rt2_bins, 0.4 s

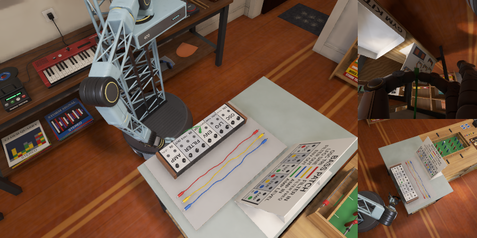R 489 -183 517, 52 46 -72, -66 75 1, 4, tips 0 -16 158, 30 103 172, 0 11 160, -30 104 172. Base. Camera 941 -616 1787, -42 39 -82, 74 67 -6

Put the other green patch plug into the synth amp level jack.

0 98 123 191 118 139 144 255 128 128 128 128 123 130 128 128 128 128 126 129 128 128 128
